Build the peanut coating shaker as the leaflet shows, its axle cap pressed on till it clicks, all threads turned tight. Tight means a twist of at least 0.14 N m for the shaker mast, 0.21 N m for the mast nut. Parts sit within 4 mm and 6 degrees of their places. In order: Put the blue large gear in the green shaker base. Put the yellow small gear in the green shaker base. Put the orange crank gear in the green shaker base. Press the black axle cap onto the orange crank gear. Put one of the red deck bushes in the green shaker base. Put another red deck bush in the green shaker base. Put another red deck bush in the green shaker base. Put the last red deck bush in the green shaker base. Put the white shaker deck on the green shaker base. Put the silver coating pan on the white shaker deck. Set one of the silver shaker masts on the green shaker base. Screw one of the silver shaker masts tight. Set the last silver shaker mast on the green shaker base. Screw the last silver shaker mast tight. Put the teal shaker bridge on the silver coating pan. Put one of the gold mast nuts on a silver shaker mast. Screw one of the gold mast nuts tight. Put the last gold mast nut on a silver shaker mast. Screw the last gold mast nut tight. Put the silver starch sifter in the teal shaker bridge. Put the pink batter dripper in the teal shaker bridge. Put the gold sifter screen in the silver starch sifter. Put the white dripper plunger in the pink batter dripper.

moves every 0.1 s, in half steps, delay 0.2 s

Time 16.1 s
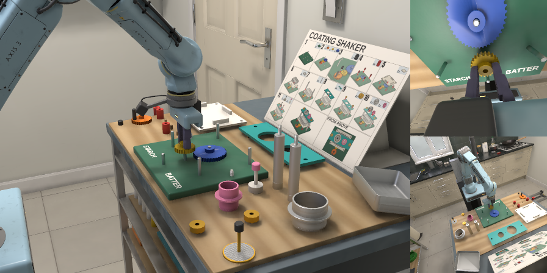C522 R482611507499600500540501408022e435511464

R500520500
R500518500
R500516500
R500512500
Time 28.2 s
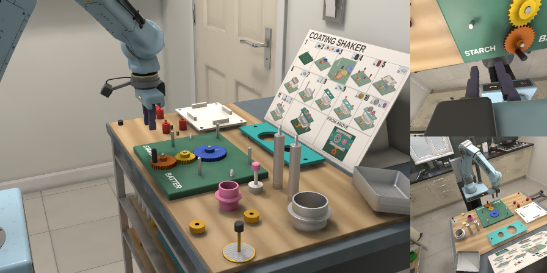C522 R459603522500600501540501408028e421504469

R455510591
R455512591499498499500e499528557
R458516589
R458518589
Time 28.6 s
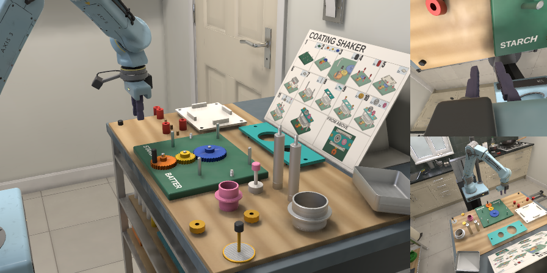C522 R449604542500600501540501408028e420508481

R457520587
R455524589
R459528584
R462532579
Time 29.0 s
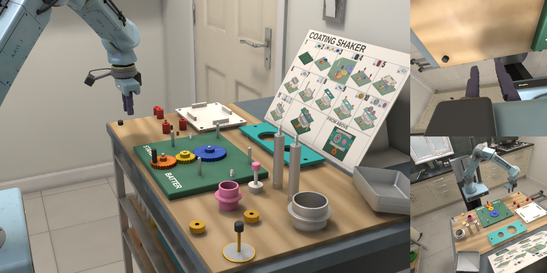C522 R440608561500600500541500409028e419516495

R468532565
R475530549
R484520530501500499500
R494510511
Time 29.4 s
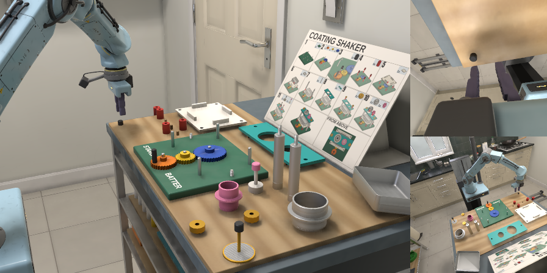C522 R432614578500600500541500409028e416526508

hold
hold
hold
R503512500
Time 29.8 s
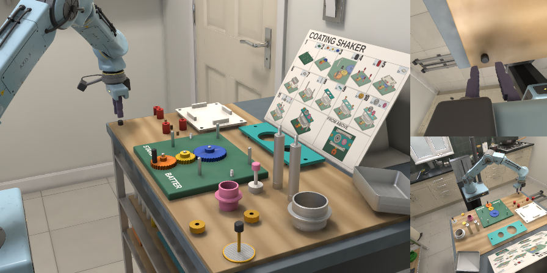C522 R430617582500600500541500409028e415529511

R504524499500500503500
R504526499
R501520499
R500516497
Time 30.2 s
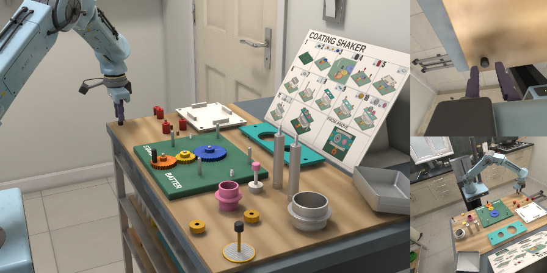C522 R430620582499600500540501409028e416530512

R501516496
R501512496
hold
hold
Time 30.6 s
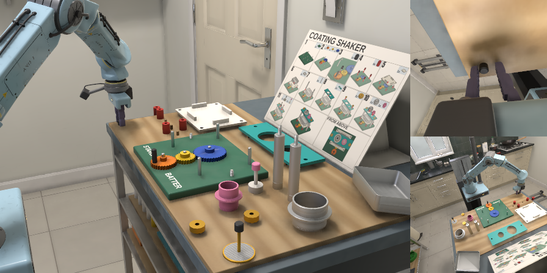C522 R431624581499600500540501409028e417532513

hold
R500498500500500500472
hold
hold
hold
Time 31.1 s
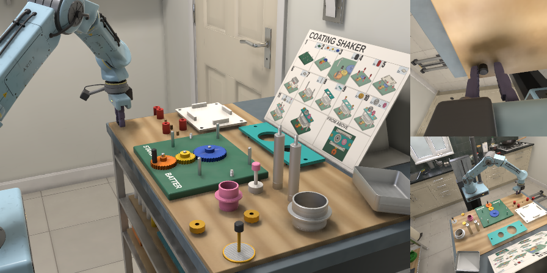C522 R431624581499600500540501409021e417532513

hold
hold
R500490500
R501474499
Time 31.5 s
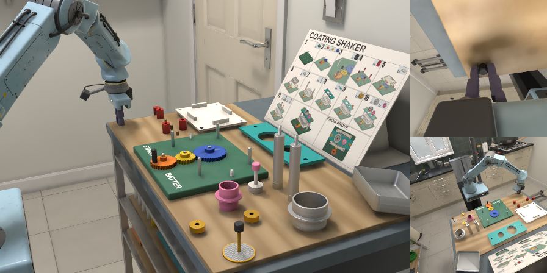C522 R431624581499600500540501409015e417532512

R509458483
R520450461
R532448438
R538454424
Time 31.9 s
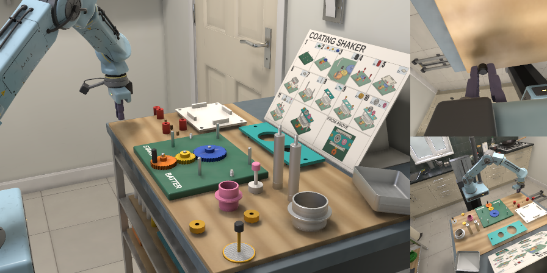C522 R432618578499600501541501409015e417529510

R543460413
R545466409e516454428
R546470407
R546476407499500501500
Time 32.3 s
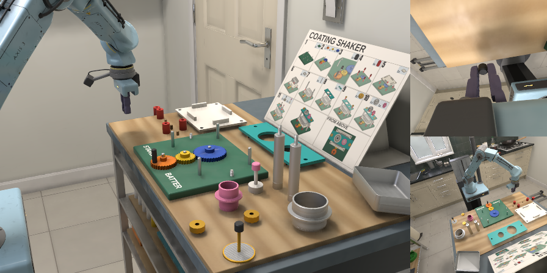C522 R440608561499600501541501409015e419517497

R545480406
R546482407
R549486404
R548492403
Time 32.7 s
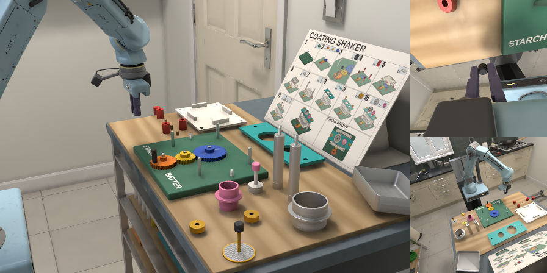C522 R450603541499600500541501409015e421509482

R545498406
R545502406
R545510409
R543522413
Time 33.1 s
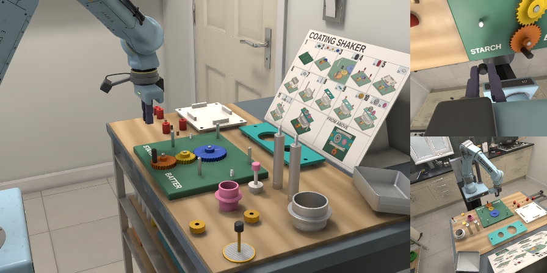C522 R460602521499600500541501409015e421504469

R536528428
R523530449
R515526469
R507514487
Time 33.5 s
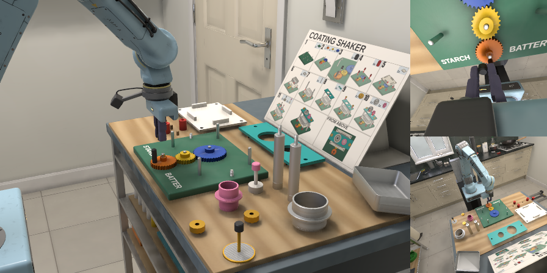C522 R469606504499600500541501409015e424503461

hold
hold
R500498500
hold
R500500500
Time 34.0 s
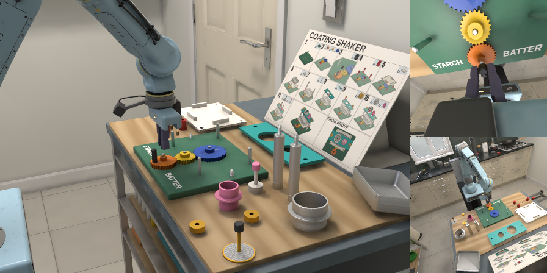C522 R470609501499600500541500409015e426504460

R499508501
R496516501
R496520501
R499518501
R500518500
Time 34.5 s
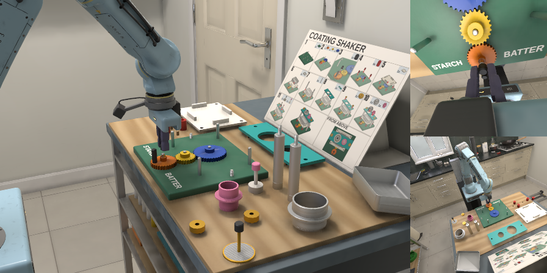C522 R470611501499600500541500409015e427504461

R500516500
R500516500
hold
hold
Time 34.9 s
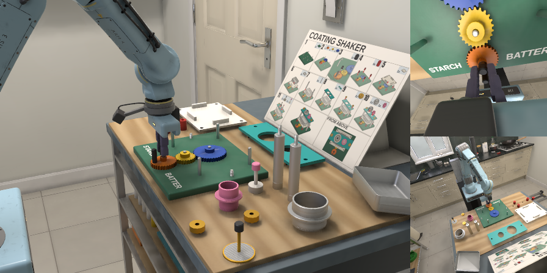C522 R470614501499600500541500409015e429506462

R501508501
R501512501
R501518501
R501522501
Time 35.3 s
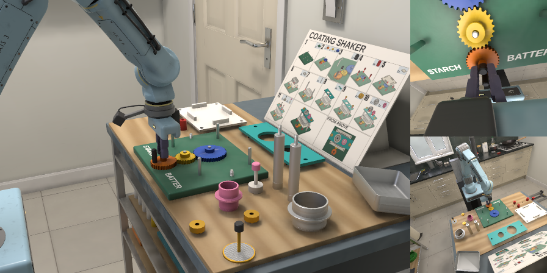C522 R469615501500600500541500409015e429506462

R501526501
R501530501
hold
hold
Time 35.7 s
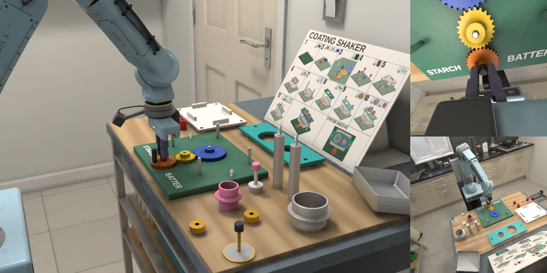C522 R470615501500600500541500409015e429506463

R500512500
R500502500
R500498500
R500494500
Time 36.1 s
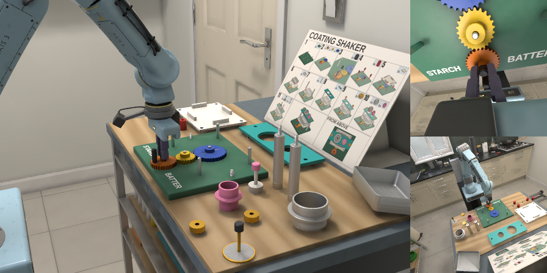C522 R470615501500600500541500409015e429506463

hold
hold
R500494500500500500511
hold
hold
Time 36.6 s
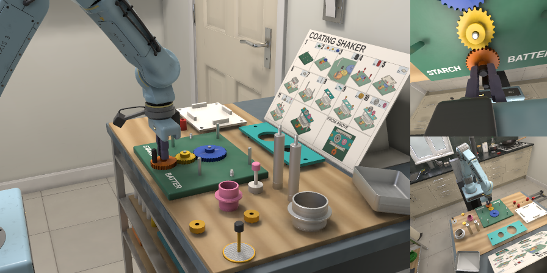C522 R470615501499600500541500409015e429506462

hold
R500500500
R500496503
R499490504
